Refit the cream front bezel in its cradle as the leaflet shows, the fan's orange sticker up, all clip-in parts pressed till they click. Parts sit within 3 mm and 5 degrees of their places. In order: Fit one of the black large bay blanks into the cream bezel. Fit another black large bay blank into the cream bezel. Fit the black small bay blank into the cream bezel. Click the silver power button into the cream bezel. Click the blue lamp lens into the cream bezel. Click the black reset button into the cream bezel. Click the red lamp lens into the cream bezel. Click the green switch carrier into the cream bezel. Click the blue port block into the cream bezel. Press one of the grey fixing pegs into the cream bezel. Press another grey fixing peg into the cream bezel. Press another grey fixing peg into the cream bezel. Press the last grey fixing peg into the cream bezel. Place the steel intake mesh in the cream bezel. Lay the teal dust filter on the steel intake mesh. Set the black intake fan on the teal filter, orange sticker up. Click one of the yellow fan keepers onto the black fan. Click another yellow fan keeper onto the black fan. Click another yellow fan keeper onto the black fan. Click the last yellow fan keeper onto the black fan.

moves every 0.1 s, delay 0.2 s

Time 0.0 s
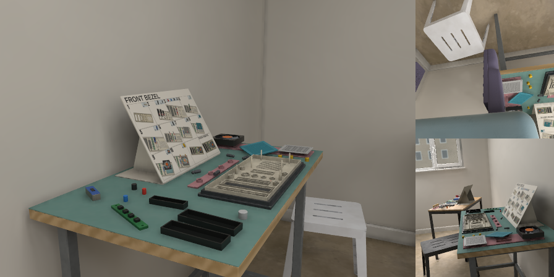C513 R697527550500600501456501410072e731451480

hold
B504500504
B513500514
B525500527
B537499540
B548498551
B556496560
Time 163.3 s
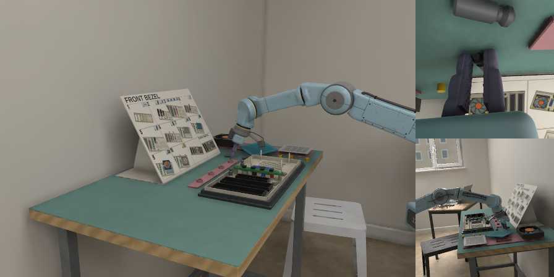C513 R519594578467594507484502401011e602532528

hold
R500498500
R500490500
R501481498500502499500
R508478488498508492500
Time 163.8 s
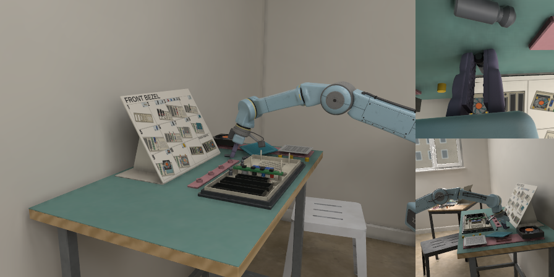C513 R519593578467594507484502401010e602531528

R516481478496514484500
R521485470494518479500
R523490467492520477500
R522492467490520478500
R521492469489519480500
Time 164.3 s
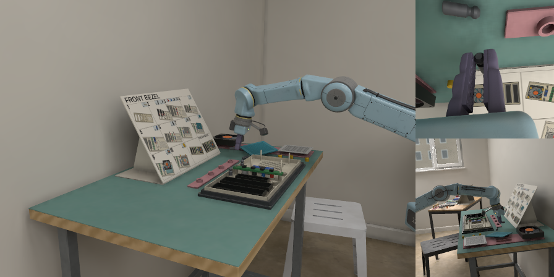C513 R525584570486599506466501406010e599529522

R521491468487518481500
R521491466485519481500e498518507
R521491465484519482500e501507507
R522490464482520483500
R522489461480521483500
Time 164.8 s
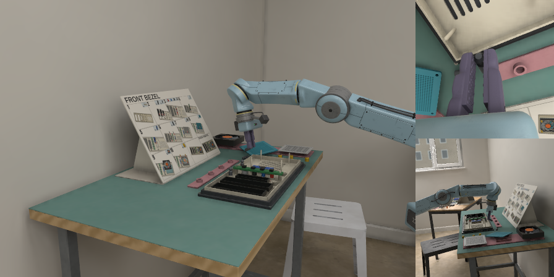C513 R537578550523595480432501427010e596537521

R522489461478522484500
R520490462477522487500
R520489462477522489500
R519488462476522490500
R517488462475521492500
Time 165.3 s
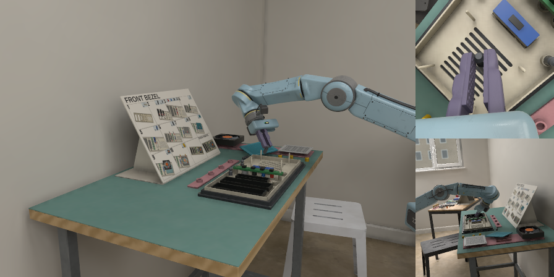C513 R546573532530574439410500456010e600526519

R515493468477519495500
R511504477483515497500
R506515486490509499500
R503522494495504500500
R501524499
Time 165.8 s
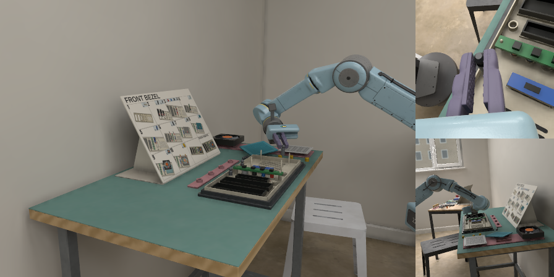C513 R555570514509540409400500491010e605512512

R500524500
R500519499
R500509500e495506497
R500502500
hold
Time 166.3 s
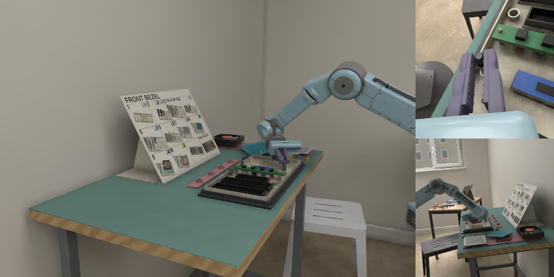C513 R555582512506535407400500494010e601518513

hold
R501500501
R501501501
R501504501
R500508500
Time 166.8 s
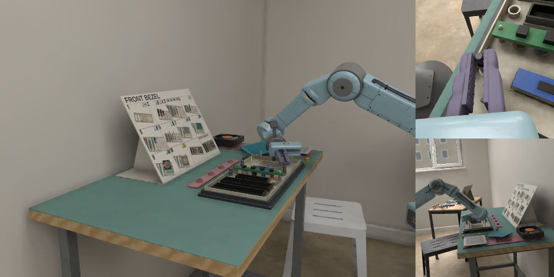C513 R556582512506536407400500494010e600518512

R500510500
R500510500
R500507500
R500507500
hold
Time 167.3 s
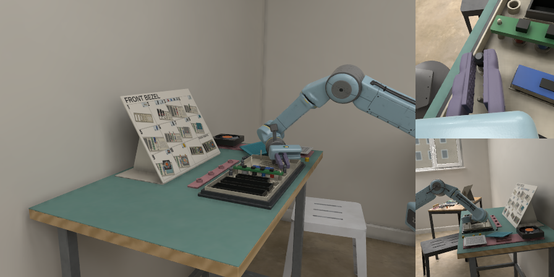C513 R556585512505535406400500494010e600520512

hold
R500502500
R500498500
R500497500
hold
hold
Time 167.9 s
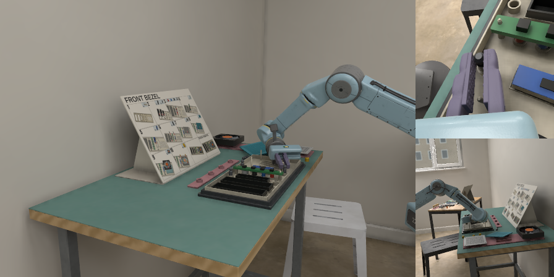C513 R556585512505535407400500494010e600520512

hold
R500500500
R500502500500500501510
R500502500500500501507
hold
hold
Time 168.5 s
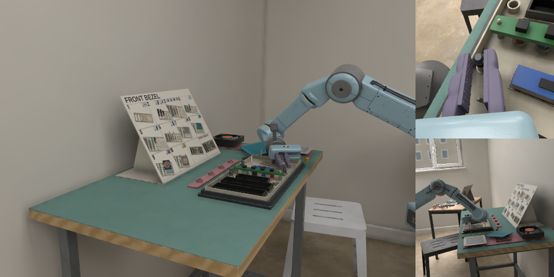C513 R556585512505535407400499494018e600520512

R500499500
R499491500
R499482502502499500505
R504481509508494501500
R508483518515489502511
R509490525521486504500
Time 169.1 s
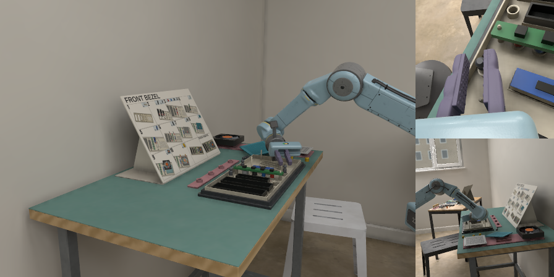C513 R556581512506537407400499493018e601518512

R506496530525484506508
R499498533526482507500
R493498536525482509508e496501492
R485499539524483511500
R477500541524482512504
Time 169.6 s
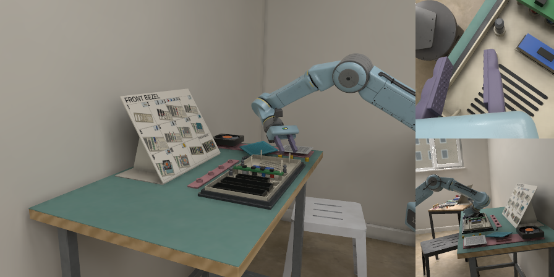C513 R558576527523570433406499466037e604512510

R472501543522483513500
R468501543520485513500
R466501543518487513500
R466501539515488513500
R472502530511491510500
